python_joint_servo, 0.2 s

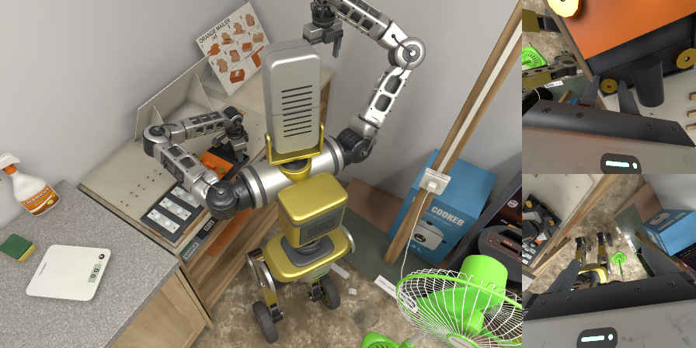R joints 164 43 -122 89 -39 115 -137, 316 -250 438, 0 0 -100, 0 -100 0, 110. L joints 100 24 -106 108 -85 75 167, 387 53 54, 0 0 -100, 100 -9 0, 33. Torso joints 377. Base. Camera -504 320 1088, 58 -23 -78, -43 -90 -6
right.servo_j([2.869, 0.750, -2.121, 1.554, -0.687, 2.016, -2.395])
right.gripper.move(0.110)
left.servo_j([1.741, 0.423, -1.857, 1.880, -1.486, 1.316, 2.909])
left.gripper.move(0.033)
torso.move(0.377)
base.move(0.000, 0.000, 0.000)

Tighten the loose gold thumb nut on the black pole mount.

left.servo_j([1.727, 0.426, -1.845, 1.878, -1.495, 1.326, 2.581])
left.gripper.move(0.000)
